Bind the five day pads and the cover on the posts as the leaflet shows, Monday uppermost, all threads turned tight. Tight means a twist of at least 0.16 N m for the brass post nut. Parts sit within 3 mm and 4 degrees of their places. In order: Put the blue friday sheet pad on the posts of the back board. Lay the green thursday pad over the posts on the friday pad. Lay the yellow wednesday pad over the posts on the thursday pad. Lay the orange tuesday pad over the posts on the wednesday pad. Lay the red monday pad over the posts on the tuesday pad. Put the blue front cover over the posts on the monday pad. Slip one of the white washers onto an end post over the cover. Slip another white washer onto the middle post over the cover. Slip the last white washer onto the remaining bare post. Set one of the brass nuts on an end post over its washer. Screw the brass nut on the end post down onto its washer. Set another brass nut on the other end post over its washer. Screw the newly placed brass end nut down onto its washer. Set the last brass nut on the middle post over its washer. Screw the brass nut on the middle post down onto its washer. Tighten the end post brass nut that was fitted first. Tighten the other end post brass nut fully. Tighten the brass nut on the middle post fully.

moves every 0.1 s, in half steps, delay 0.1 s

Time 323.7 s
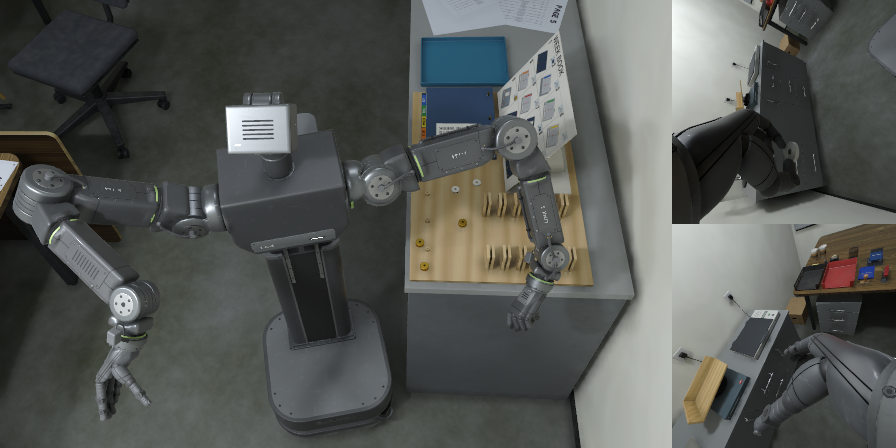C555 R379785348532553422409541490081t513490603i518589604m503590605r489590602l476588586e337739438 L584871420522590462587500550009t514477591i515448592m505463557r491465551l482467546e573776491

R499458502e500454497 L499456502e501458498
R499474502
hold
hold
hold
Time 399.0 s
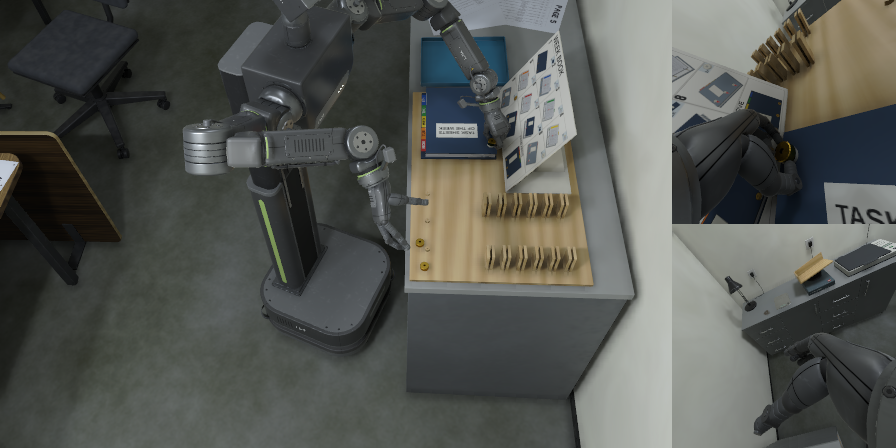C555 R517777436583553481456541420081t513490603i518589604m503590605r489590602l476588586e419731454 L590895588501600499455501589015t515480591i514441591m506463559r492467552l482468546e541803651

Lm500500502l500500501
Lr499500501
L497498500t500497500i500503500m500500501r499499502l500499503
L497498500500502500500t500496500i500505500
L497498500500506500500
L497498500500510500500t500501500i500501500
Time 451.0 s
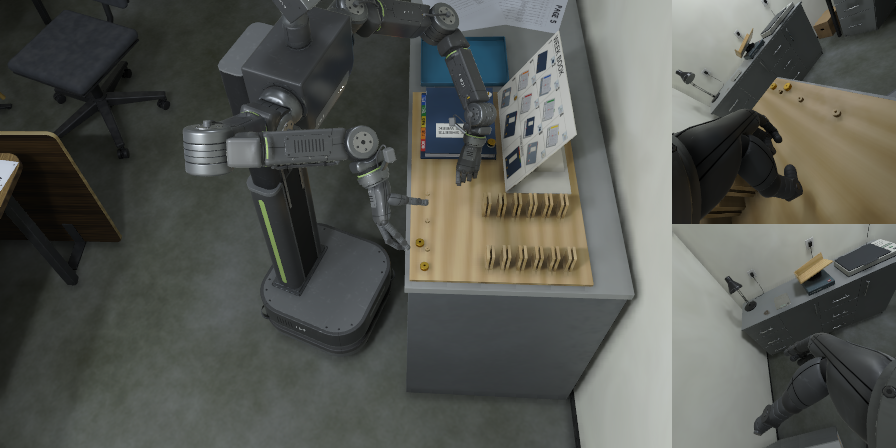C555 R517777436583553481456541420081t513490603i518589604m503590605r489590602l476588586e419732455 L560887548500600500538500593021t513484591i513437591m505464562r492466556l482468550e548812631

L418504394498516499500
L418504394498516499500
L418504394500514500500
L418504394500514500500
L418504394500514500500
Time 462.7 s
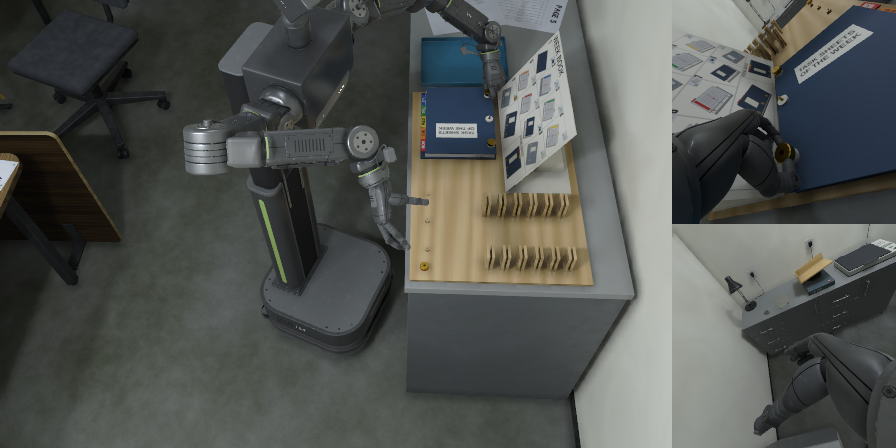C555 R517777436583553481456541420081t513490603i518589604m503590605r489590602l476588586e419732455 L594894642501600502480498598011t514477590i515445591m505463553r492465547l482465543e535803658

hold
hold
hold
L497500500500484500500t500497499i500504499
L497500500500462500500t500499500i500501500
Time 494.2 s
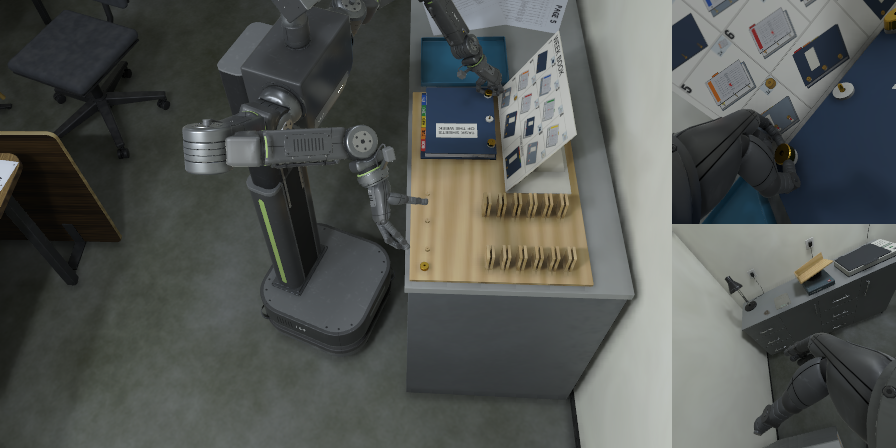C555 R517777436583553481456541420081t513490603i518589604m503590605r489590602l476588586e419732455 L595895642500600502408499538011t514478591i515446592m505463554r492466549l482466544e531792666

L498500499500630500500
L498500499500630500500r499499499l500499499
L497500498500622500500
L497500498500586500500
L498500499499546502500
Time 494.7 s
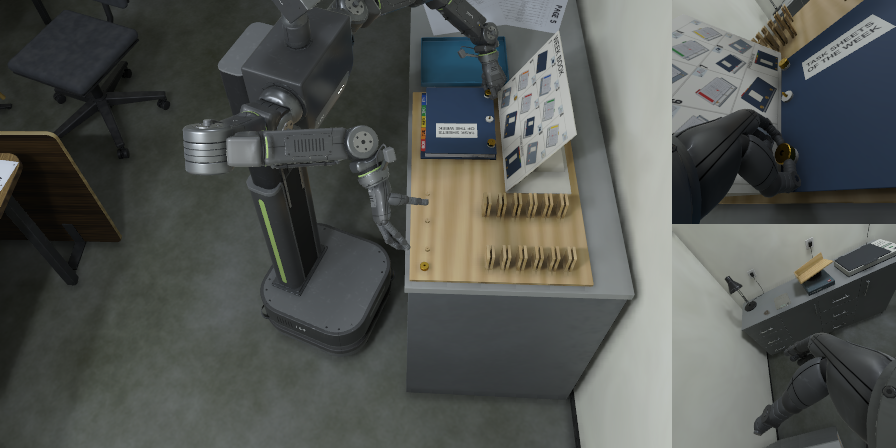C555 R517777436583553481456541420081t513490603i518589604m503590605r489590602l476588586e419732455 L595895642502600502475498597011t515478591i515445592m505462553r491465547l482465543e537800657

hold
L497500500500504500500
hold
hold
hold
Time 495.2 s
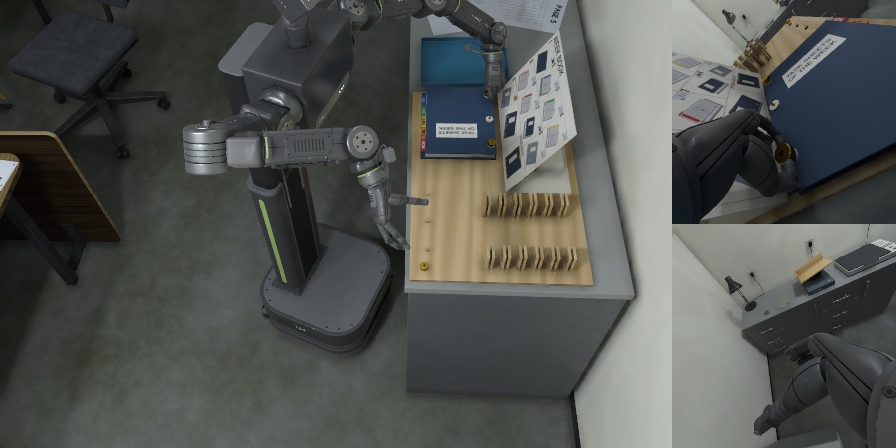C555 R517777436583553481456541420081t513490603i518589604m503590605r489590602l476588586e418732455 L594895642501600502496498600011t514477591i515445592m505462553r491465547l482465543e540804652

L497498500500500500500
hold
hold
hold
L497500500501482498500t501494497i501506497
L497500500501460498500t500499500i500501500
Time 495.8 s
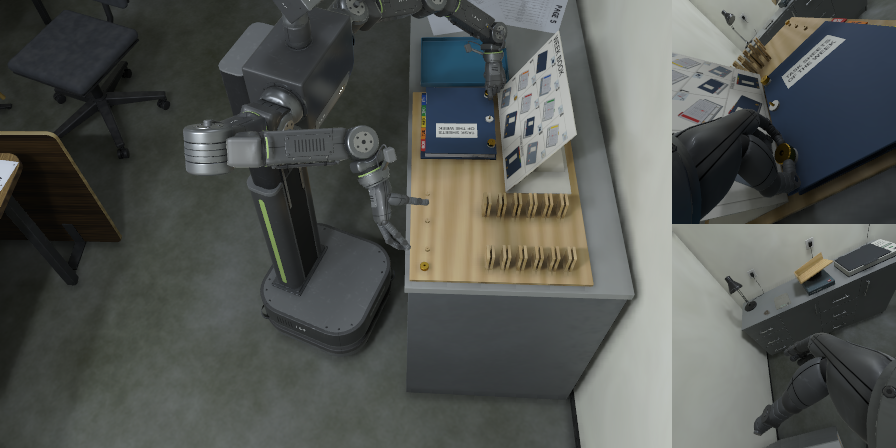C555 R517777436583553481456541420081t513490603i518589604m503590605r489590602l476588586e418732455 L594895642501600502497499600011t514477591i515445592m505462553r491465547l482465543e540804652

L500500500501422498500t500501500i500499500
L500500500500390500500t500502500i500499500
L500498500498366499500t500503500i500498500
L499496502498356499500
L500496500498352499500
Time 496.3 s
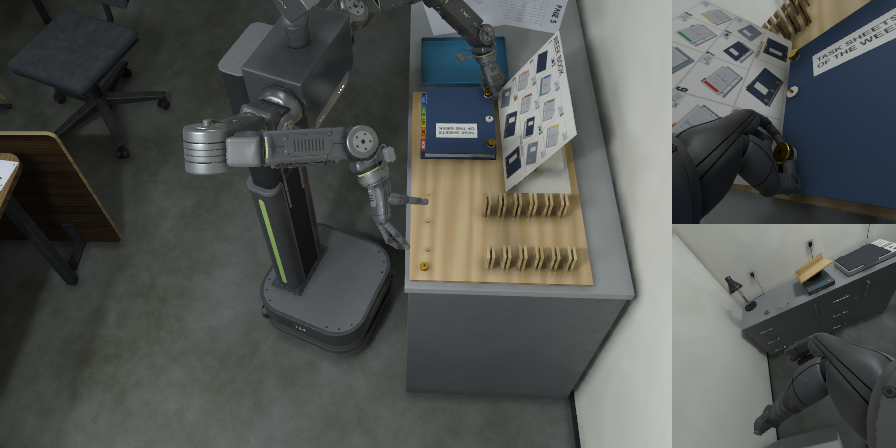C555 R517777436583553481456541420081t513490603i518589604m503590605r489590602l476588586e419732455 L594895642500600503446497584014t514479591i515443592m505462553r491465547l482465543e534797662

L497496500498352496500t500499500i499499500m500501504r500500502l500501503e504468505
L496496502500352497500t500499500m500500505r500501503
L494498505500352500500m500500505l500501502
L492500504500354503500m500500503l500500501
L492500501503354502500t501499499r500500502l500500501
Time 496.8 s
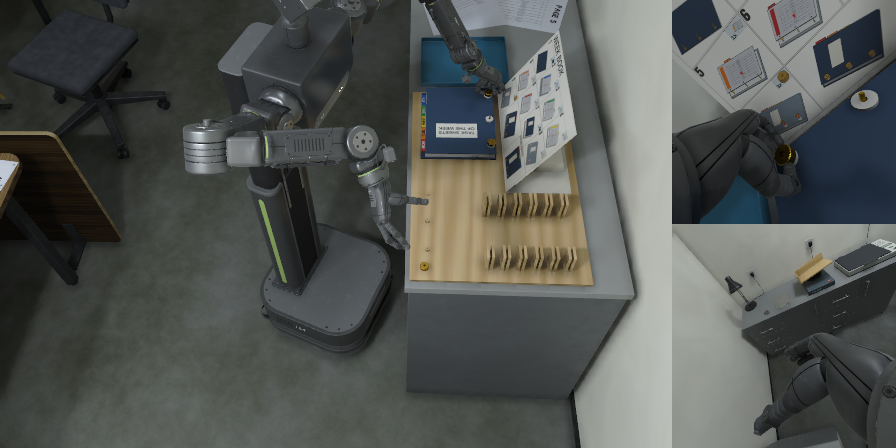C555 R517777436583553481456541420081t513490603i518589604m503590605r489590602l476588586e419732455 L595895642499600501400499495016t513481591i514442592m505463557r491466550l482466545e533791664

L492500501503354502500
L494498498502354501500t501498499l501500501
L492498497502352501500r500500501e549532427
L492498497502360501500e546530424
L494498495500398503500l500501501e537522440
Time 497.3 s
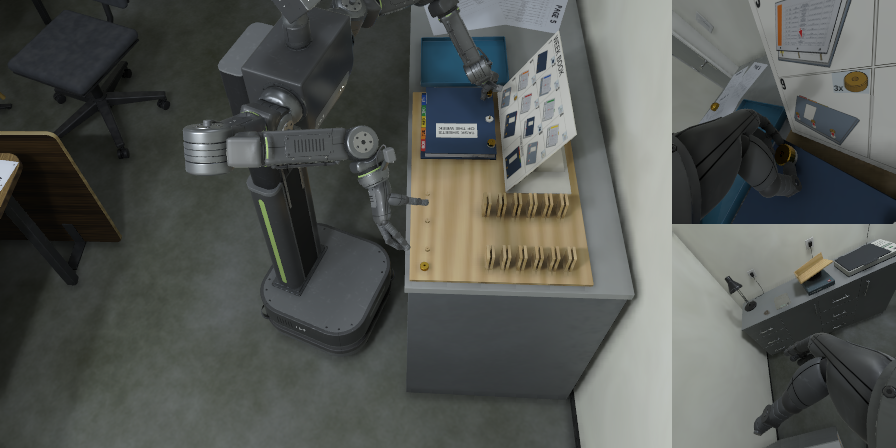C555 R517777436583553481456541420081t513490603i518589604m503590605r489590602l476588586e419732455 L594895642498600499453498412015t514480591i514442592m505463559r491466552l482466546e542797654

hold
Lt501499500
hold
Lt500501500m500500501r500500501
Lm500500502l501500501
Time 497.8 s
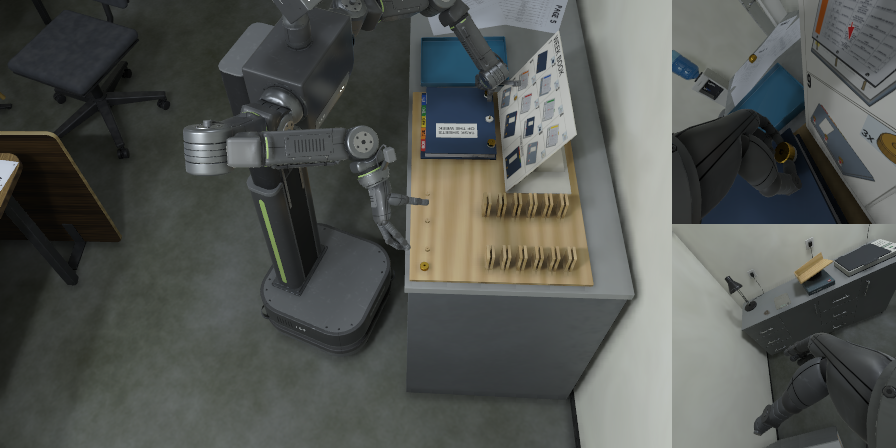C555 R517777436583553481456541420081t513490603i518589604m503590605r489590602l476588586e418732455 L594895642498600498495498400014t515479590i514442592m505463559r491466552l482467547e546799647

Lt500496500i501506499m500500504r500500503l501500503
L497500500500502500500m500500503
L499498502500506500500i500501499
L497498500500512500500t500499499i501503498
L499498502501534498500t500495498i501507497m500500498r500500498l500500498
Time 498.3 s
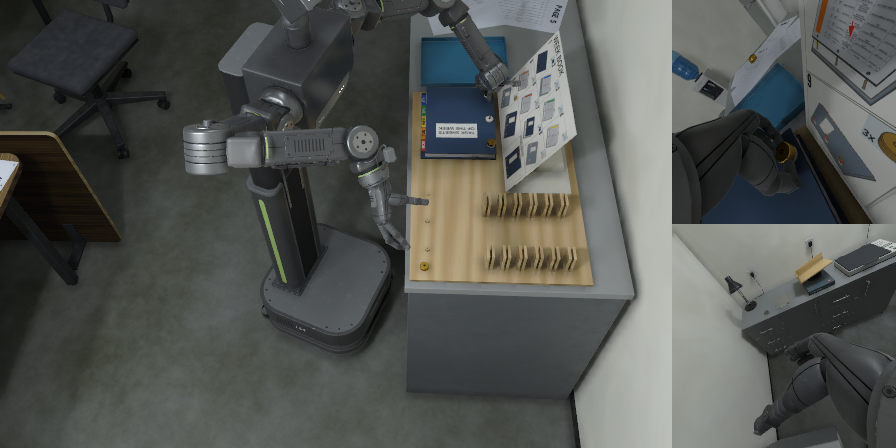C555 R517777436583553481456541420081t513490603i518589604m503590605r489590602l476588586e419732455 L594895642498600498494498400012t515478591i514444592m505463562r491466555l482467550e546799647

L499500502501570498500t500491496i502511495m500500497
L499500502500602500500r500500498
L499498502500622500500t500494498i501506498m500500497r500500498l501500498
L499498502500628500500t500493497i501507497r500500498
L497498500500630500500t501492497i502508497m500500497r500500498l501500498e457474555
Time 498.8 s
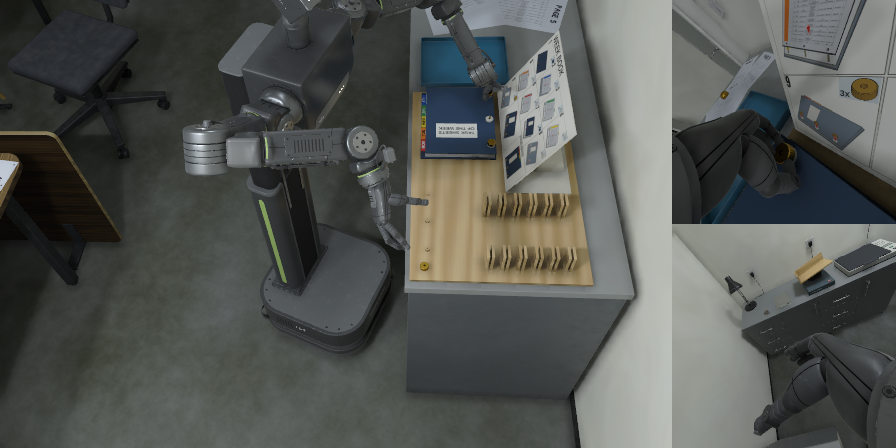C555 R517777436583553481456541420081t513490603i518589604m503590605r489590602l476588586e418732455 L594895642497600500447498415011t514478590i515445591m505463559r492466553l482467548e541796654

L497500500500630500500t501491496i502509496r500500498l500500498
L498500499500630500500m500500497r500500498
L498500499500632500500i501509496r500500498l500500498
L498498499498632499500m500500498r500500498
L498498499500630500500
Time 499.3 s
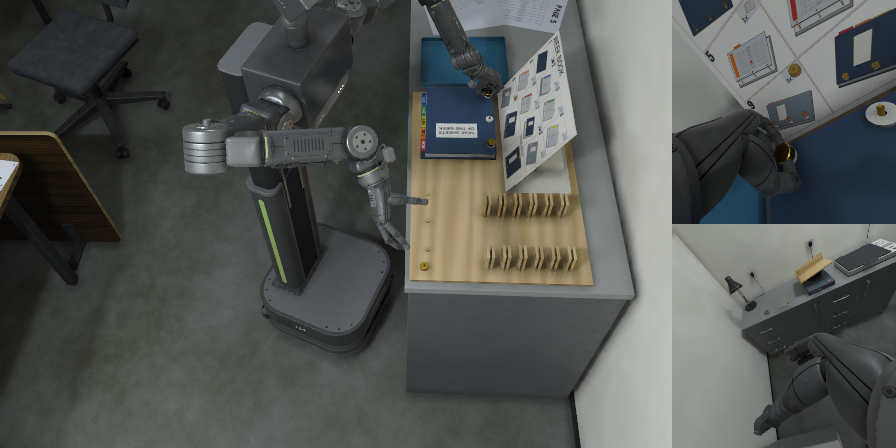C555 R517777436583553481456541420081t513490603i518589604m503590605r489590602l476588586e419732455 L594895642498600502400499492011t515478590i515445591m505463555r492466550l482467545e533792664

L498500499500630500500m500499498r500499498l500499499
L497500500502630501500
L497500500502630501500
L498500499500630500500
L498500499500628500500
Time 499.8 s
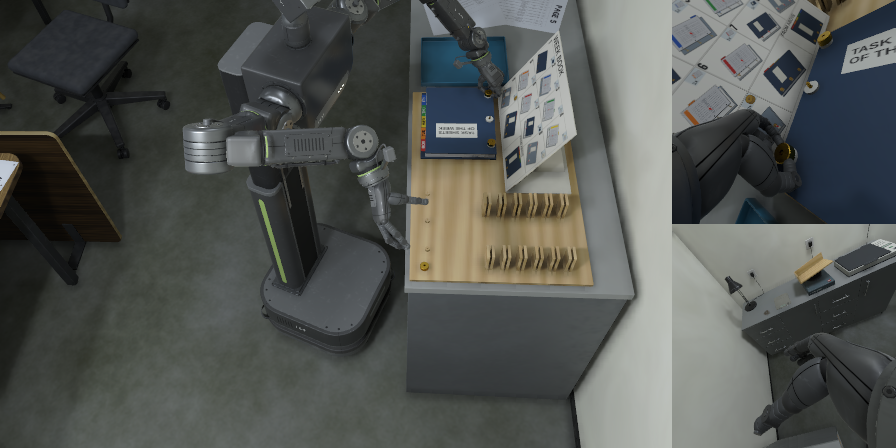C555 R517777436583553481456541420081t513490603i518589604m503590605r489590602l476588586e419732455 L595895642500600503435498576012t515478590i514445591m505462553r492465548l482466543e532796664

L497498498500606500500
L496498499500566500500
hold
L497498500500510500500
hold
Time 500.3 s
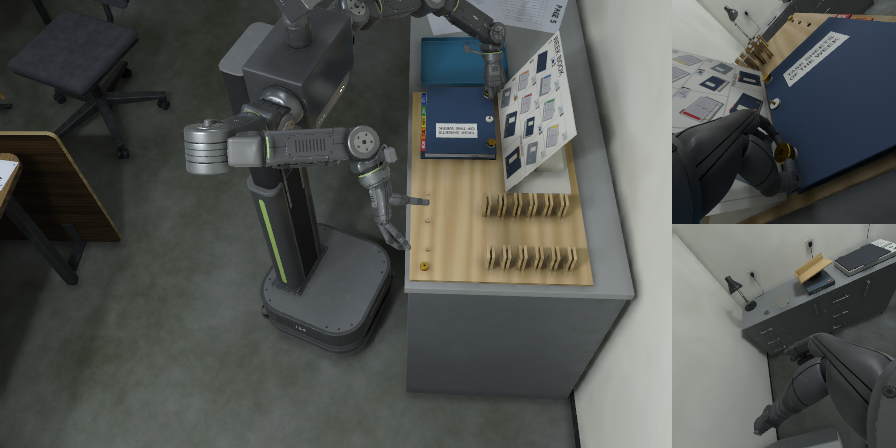C555 R517777436583553481456541420081t513490603i518589604m503590605r489590602l476588586e419732455 L595895642502600502494498600011t515477590i514445591m505462553r492465548l482466543e539804654

hold
hold
L498500499500482500500t499493497i501507497r500499500l500499499
L498500499500460500500t500498499i501503499l500499500
L497500500500424500500t500501500i500499500r500501500l500500501
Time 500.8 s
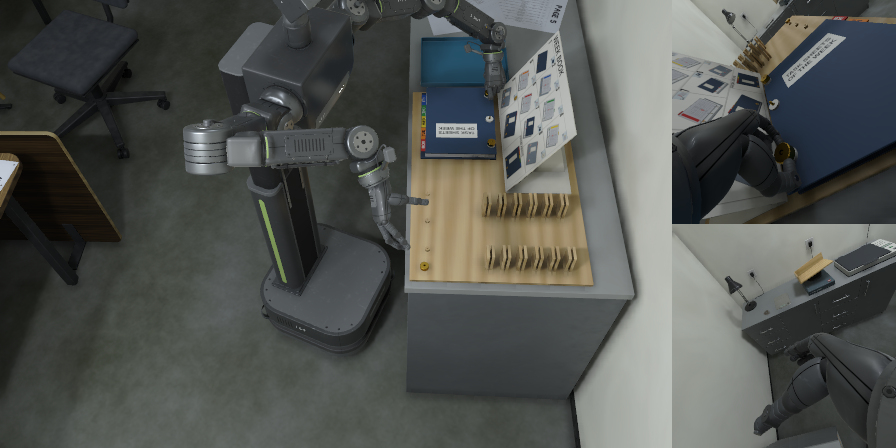C555 R517777436583553481456541420081t513490603i518589604m503590605r489590602l476588586e419732455 L594895642502600502494498600011t515477590i514444591m505462553r492465548l482466543e539805653

L499500502500392500500i500499500r500501500l500501501
L499498502500368500500t500502500i499498500l500501500
L499496502500358500500t500502500
L498494499498358499500
L498494499498360496500e508464503
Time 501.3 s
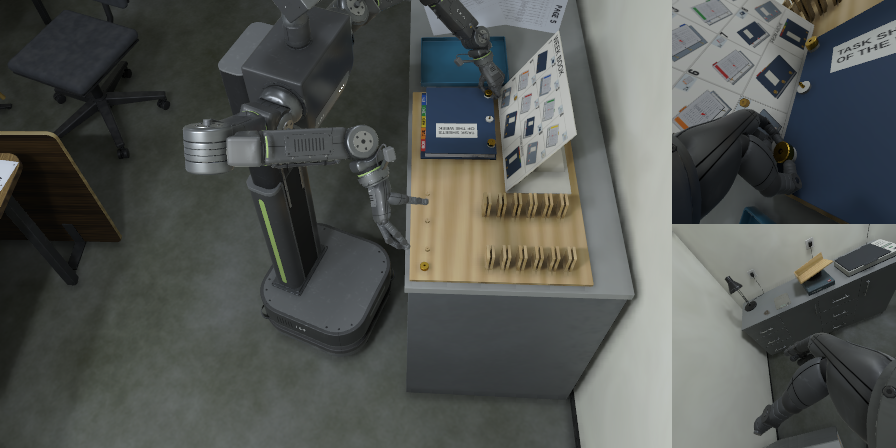C555 R517777436583553481456541420081t513490603i518589604m503590605r489590602l476588586e419732455 L595896642499600503429497570015t515479590i514442591m505462553r492466548l481466544e532796665

L496496502500358497500m500501502r500500501l501500501
L494498505502356501500t500499500
L492500504502356504500r500500501
L492500501503356502500m500500501r500500501l500500501
L493500499503356502500t501498499e547524443
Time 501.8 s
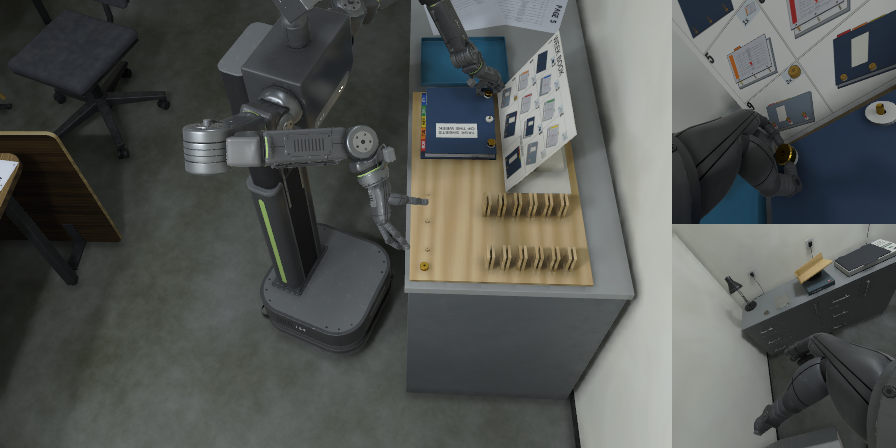C555 R517777436583553481456541420081t513490603i518589604m503590605r489590602l476588586e419732455 L595895642498600500403499476015t514481591i514442591m505463555r492466549l482466544e534792663

L494500498502356501500
L495498496502356501500e554528423
L496500495502360501500
L496498495502396501500
L499498494
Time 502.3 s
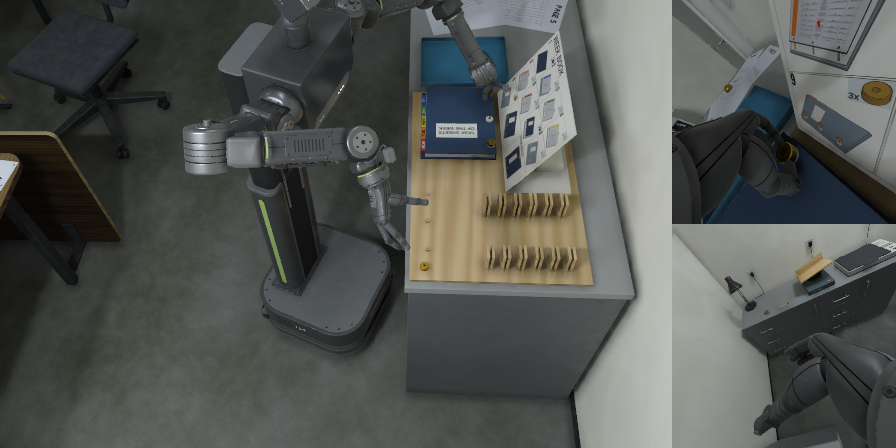C555 R517777436583553481456541420081t513490603i518589604m503590605r489590602l476588586e419732455 L594895643498600499470498404015t515480590i514442591m505463555r492466549l482466545e544797651

hold
L498498499500494500500
Lt499501500m500500503r500500502l500500501
hold
Lt499496500i500505500m500500507r500501506l500501505
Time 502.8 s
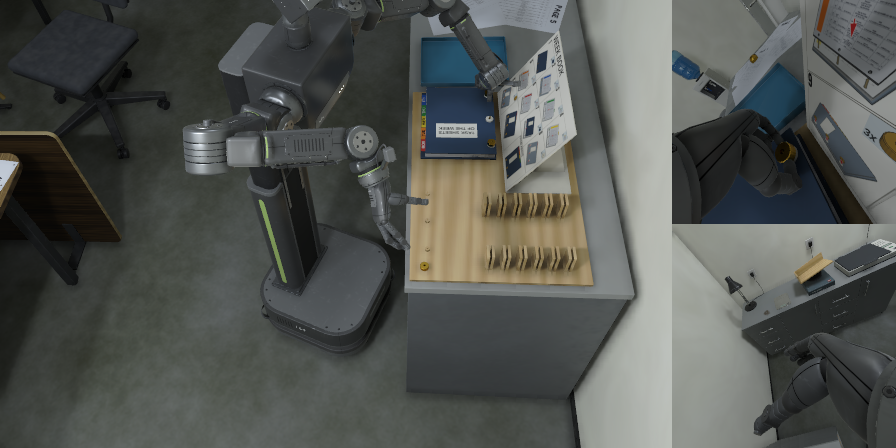C555 R517777436583553481456541420081t513490603i518589604m503590605r489590602l476588586e418732455 L594895642498600499496498400014t515479590i514442591m505463556r492466550l482466545e546799647

L500500500500502500500i501505500
L499500502500506500500i500503500
L499498502500512500500t500499500i500502499m500500501
L499498502500532500500t501496498i501506497m500500498r500499498l501500499e496488512
L500498503500570500500t501492496i502509495m500500497r500500497l501500498
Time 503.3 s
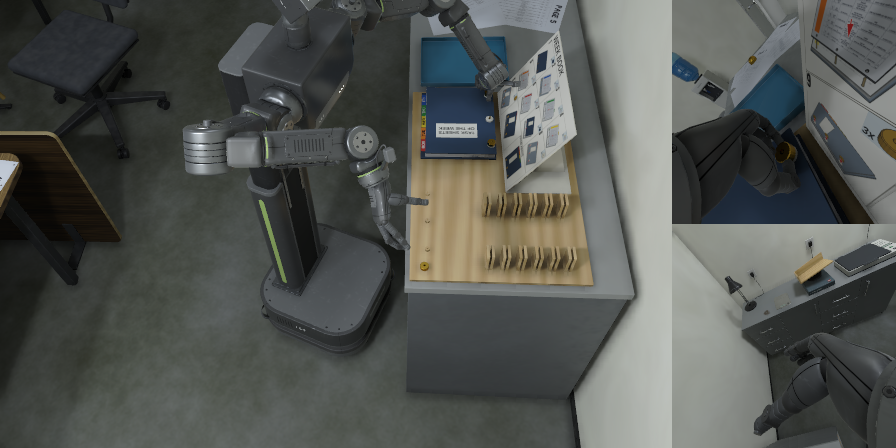C555 R517777436583553481456541420081t513490603i518589604m503590605r489590602l476588586e419732455 L594895642498600499493499400011t514478590i514444592m505463562r492467556l482467550e546799647

L502498501500606500500t501491496i502510495
L502498501500628500500t501489496i502510496m500500497r500500498l501500498
L500498500498638499500r500500498l501500498
L500500500500640500500m500500497r500500498
L498500499500620500500r500500498l500500498
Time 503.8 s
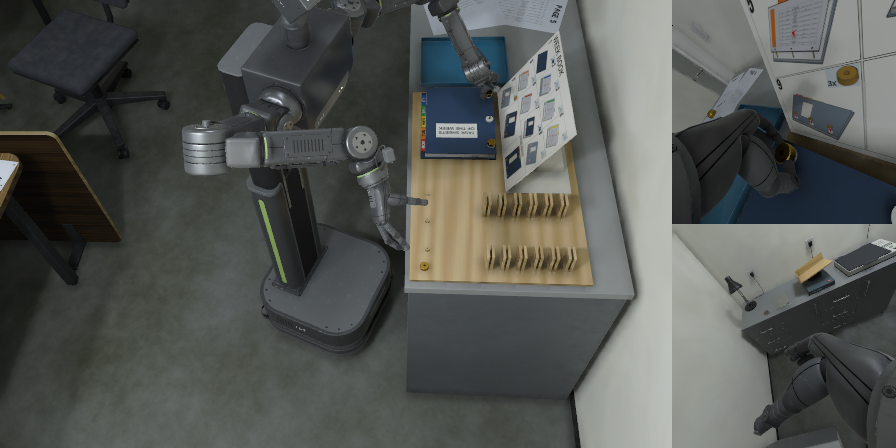C555 R517777436583553481456541420081t513490603i518589604m503590605r489590602l476588586e419732455 L594895642498600500431499428011t514478590i515445592m505463558r492466552l483467547e540794657

L498500499500578500500
Lm500500498r499500498l500500498
L498500499500514500500
hold
Lm500500498r500499499l500499499
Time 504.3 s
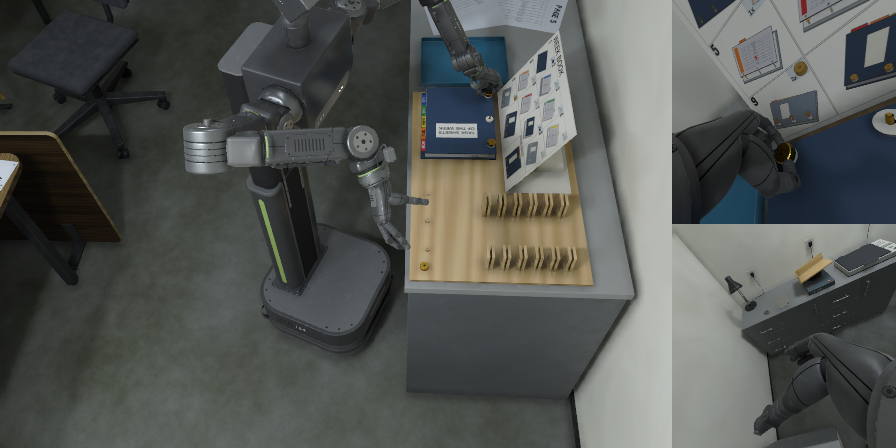C555 R517777436583553481456541420081t513490603i518589604m503590605r489590602l476588586e419732455 L594895642498600502403499474011t514477590i515445592m505463555r492467549l482467545e534792663

Lt501488495i501511495m500499498
L498500499500502500500t502482492i503517491r500499499
L498500499500506500500t502481491r500499499l500499499
L498500499500516500500i504518490
L498500499500530500500r500499499
L498500499500540500500
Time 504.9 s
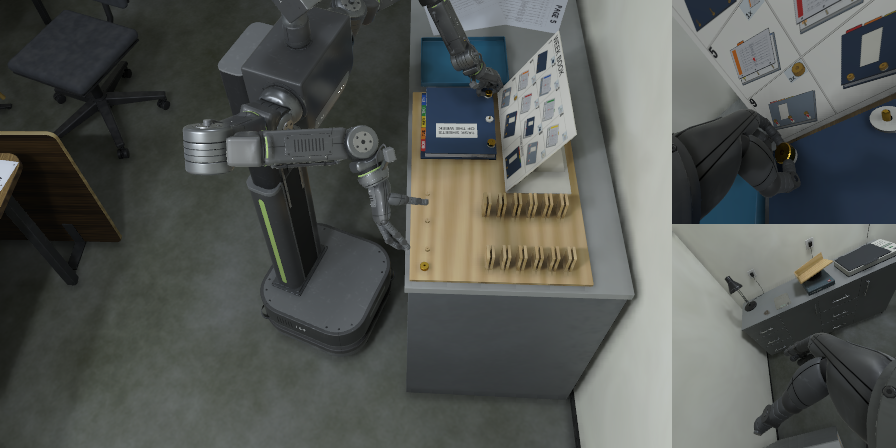C555 R517777436583553481456541420081t513490603i518589604m503590605r489590602l476588586e419732455 L594895642498600502402499478011t514477590i514445592m505462553r492465548l482465543e534792663

L498500499500546500500
L498500499500546500500
L498500499500548500500
L498500499500548500500
L498498499500548500500
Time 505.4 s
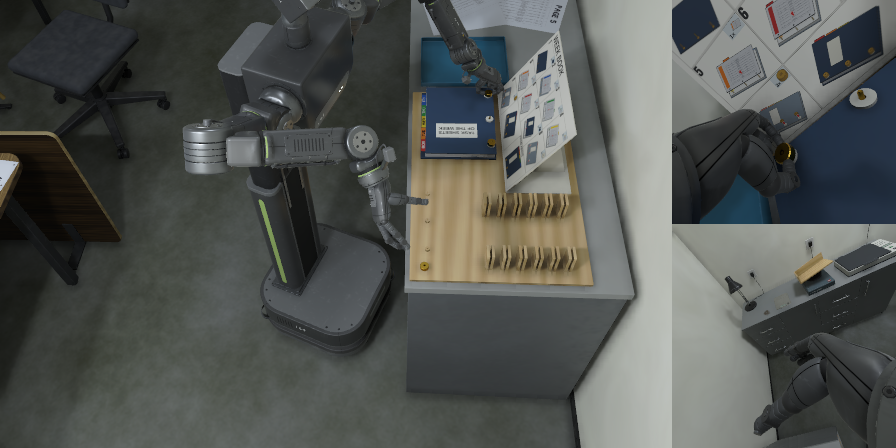C555 R517777436583553481456541420081t513490603i518589604m503590605r489590602l476588586e419732455 L594895642499600502400498509011t514477591i514445592m505462553r492465547l482465543e532791665

L498498499500546500500
L498500499500546500500
L498500499500546500500
L498500499500548500500
L498498499500548500500
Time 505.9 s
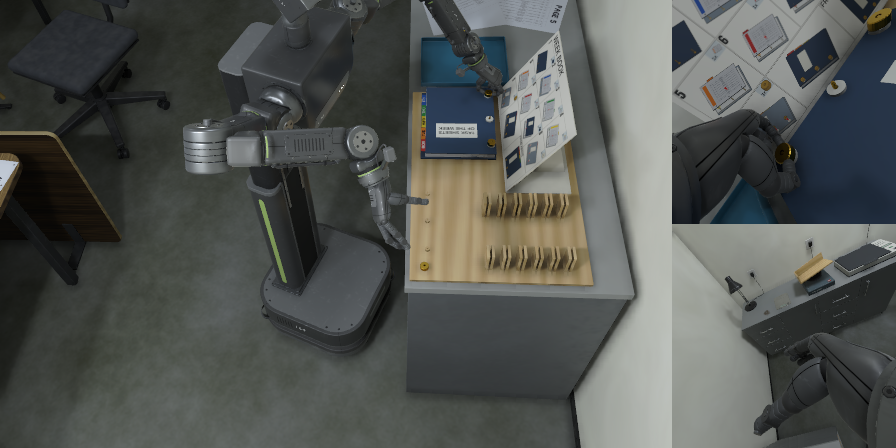C555 R517777436583553481456541420081t513490603i518589604m503590605r489590602l476588586e419732455 L594895642499600502409498541011t514477591i514445592m505462553r492465547l482465543e531792666

L498498499500548500500
L498500499500546500500
L498500499500546500500
L498500499501546498500
L498500499501546498500
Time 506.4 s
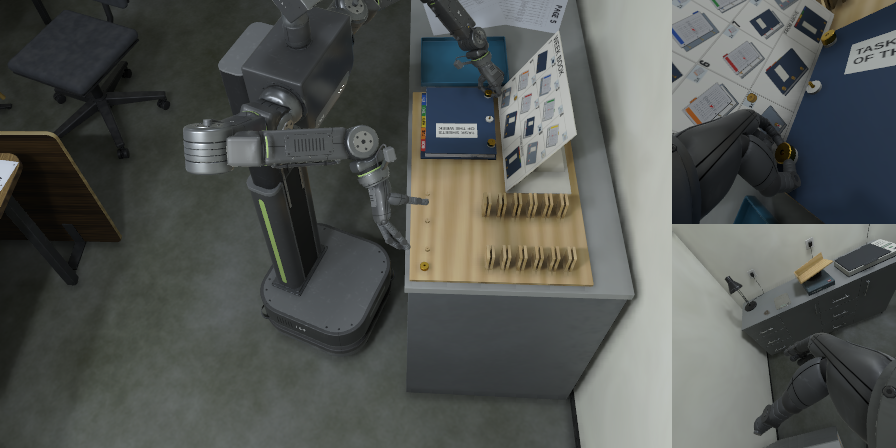C555 R517777436583553481456541420081t513490603i518589604m503590605r489590602l476588586e419732455 L595895642500600502428498570011t515477591i514445592m505462553r492465547l482465543e532794664

L498500499500546500500
L497498498500548500500
L497498498500548500500
L498498499500548500500
L497498500500546500500
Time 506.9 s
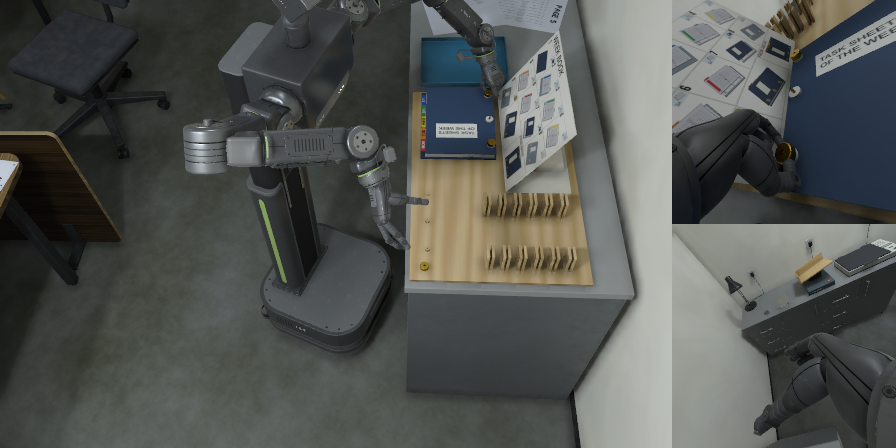C555 R517777436583553481456541420081t513490603i518589604m503590605r489590602l476588586e419732455 L595895642501600502456498590011t515477591i514445592m505462553r492465547l482465543e535798661

L497498500500546500500
L497500498500546500500
L497500498500544500500
L496498499500534500500
hold
